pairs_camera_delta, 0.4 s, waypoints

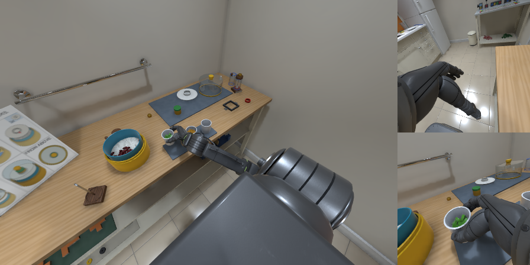R -143 17 648, -81 29 51, 11 -78 62, 50, tips 12 7 105, 20 70 105, 6 70 105, -8 35 47, -18 34 43. L -461 356 269, -39 49 78, 24 -76 60, 81, tips 13 10 103, 18 -89 104, 3 -90 105, -11 -90 102, -24 -88 86. Base. Head -40 49. Camera 589, 0 -66 -75

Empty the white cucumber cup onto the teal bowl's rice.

R: position x=-49 y=-27 z=-22 rotation rx=+9.1 ry=-2.9 rz=-14.0 grip=-15 thumb thumb_x=+1 thumb_y=+22 thumb_z=-3 index index_x=-1 index_y=-11 index_z=-1 middle middle_x=+0 middle_y=-11 middle_z=-2 ring ring_x=+0 ring_y=+0 ring_z=+0 little little_x=+0 little_y=+0 little_z=+0 | L: position x=+0 y=+0 z=+0 rotation rx=+0.0 ry=+0.0 rz=+0.0 thumb thumb_x=+0 thumb_y=+0 thumb_z=+0 | base forward=+0 left=+0 turn_left=+0.0
